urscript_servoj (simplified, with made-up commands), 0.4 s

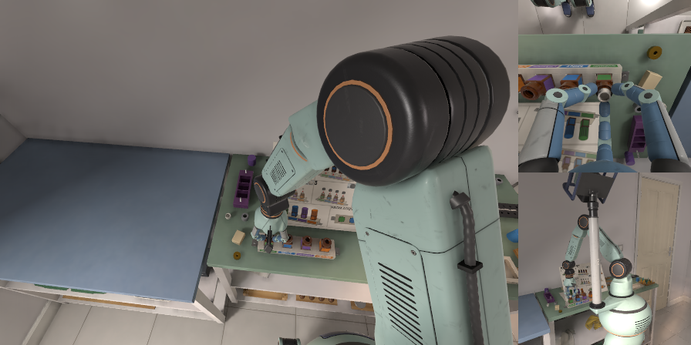R joints -32 32 123 -3 23 -25, 334 218 886, -3 1 -100, 50 87 -1, 26, tips 0 -21 146, 17 10 147, -18 10 146. Torso joints 316. Base. Camera 44 218 1562, 62 7 -78, 11 -99 0
servoj([-0.5522, 0.5609, 2.1415, -0.0570, 0.3938, -0.4415])
rq_move(209)
set_thumb([0.000, -0.021, 0.146])
set_index([0.017, 0.010, 0.147])
set_middle([-0.018, 0.010, 0.146])
set_torso([0.316])
set_base([0.000, 0.000, 0.0000])

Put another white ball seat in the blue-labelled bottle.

servoj([-0.5535, 0.5446, 2.1416, -0.0551, 0.4091, -0.4424])
rq_move(194)
set_thumb([0.000, -0.025, 0.146])
set_index([0.021, 0.012, 0.146])
set_middle([-0.022, 0.013, 0.146])
